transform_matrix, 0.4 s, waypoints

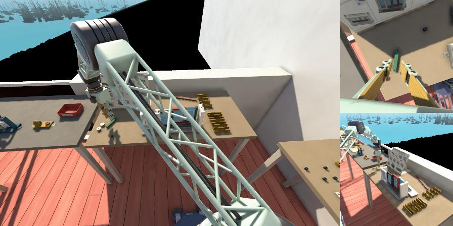R 789 622 84, -1 -2 -100, -48 -88 2, 32. Base. Camera 62 205 782, 72 -5 -69, -7 -100 0
matrix: 0.877 -0.480 -0.008 0.789 -0.480 -0.877 -0.019 0.622 0.002 0.021 -1.000 0.084; gripper: 0.032
base: 0.000 0.000 0.000

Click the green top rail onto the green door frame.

matrix: 0.879 -0.476 0.001 0.790 -0.476 -0.879 -0.002 0.623 0.002 0.002 -1.000 0.025
